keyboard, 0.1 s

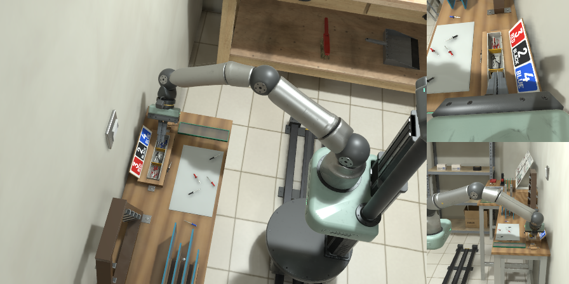R -98 1610 978, -11 71 -69, -99 0 16, 1. Camera 1659, 5 86 52, 100 -6 0

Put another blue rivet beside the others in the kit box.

> f3 x1
